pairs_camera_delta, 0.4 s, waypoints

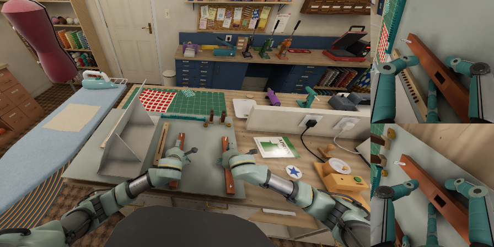R 204 162 699, 7 9 99, -8 99 -8, 56, tips 0 -37 147, 31 17 146, -31 17 146. L -32 142 715, 8 -5 99, 82 56 -4, 57, tips 0 36 147, 32 -18 146, -32 -18 147. Base. Head 7 44. Camera 1541, 0 -71 -70

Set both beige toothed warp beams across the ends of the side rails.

R: position x=+0 y=-20 z=-23 rotation rx=-0.5 ry=-0.2 rz=+0.0 grip=+12 thumb thumb_x=+0 thumb_y=+0 thumb_z=+0 index index_x=+6 index_y=+9 index_z=+2 middle middle_x=-5 middle_y=+9 middle_z=+1 | L: position x=+1 y=-25 z=-27 rotation rx=-0.2 ry=+0.3 rz=-0.3 grip=+2 thumb thumb_x=+0 thumb_y=+2 thumb_z=-1 index index_x=+0 index_y=+0 index_z=+0 middle middle_x=+0 middle_y=+1 middle_z=+0 | base forward=+0 left=+0 turn_left=+0.0
